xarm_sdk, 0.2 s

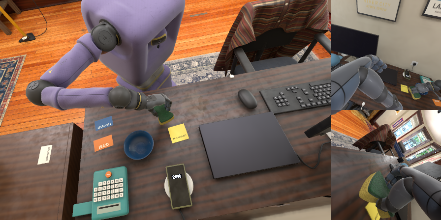R 480 -340 108, 31 1 -95, 39 91 14, 35, tips 16 14 106, 26 64 107, 7 64 107. L 496 39 453, -20 -75 -64, -98 21 6, 83, tips 17 11 104, 26 -92 107, 7 -92 107. Camera 737 -581 713, -35 36 -87, 81 58 -9
right.set_servo_cartesian([480.2, -340.1, 107.9, 171.6, 16.1, 154.3])
right.set_gripper_position(357)
right.move_thumb(15.8, 13.8, 105.9)
right.move_index(26.3, 64.0, 107.1)
right.move_middle(7.2, 64.0, 107.1)
left.set_servo_cartesian([495.6, 38.9, 453.0, 174.8, -50.4, -98.2])
left.set_gripper_position(850)
left.move_thumb(16.7, 10.8, 104.2)
left.move_index(26.3, -91.7, 106.6)
left.move_middle(7.2, -91.7, 106.6)

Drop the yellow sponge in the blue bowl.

right.set_servo_cartesian([477.7, -390.2, 110.1, 172.0, 16.2, 146.9])
right.set_gripper_position(203)
right.move_thumb(16.5, 21.6, 105.1)
right.move_index(26.3, 59.2, 106.1)
right.move_middle(7.2, 59.8, 106.8)
left.set_servo_cartesian([495.9, 38.9, 452.7, 174.7, -50.4, -98.1])
